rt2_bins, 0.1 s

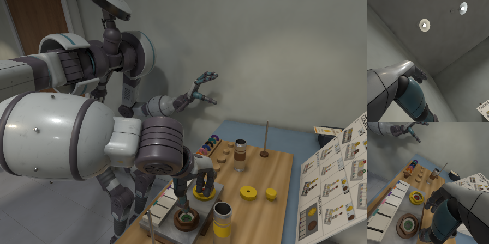R 676 -317 139, 0 1 -100, 18 98 1, 55, tips 21 20 153, 33 96 155, 9 96 155. L 477 313 249, 100 -1 -2, -2 9 -100, 119, tips 21 14 152, 30 -130 154, 6 -130 154. Base. Camera 876 -690 543, -47 79 -40, 87 49 -5

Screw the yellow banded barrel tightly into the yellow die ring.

0 132 128 132 129 128 141 137 128 128 128 128 128 128 128 128 128 128 128 128 128 128 128 0 128 128 128 128 128 128 128 128 128 128 128 128
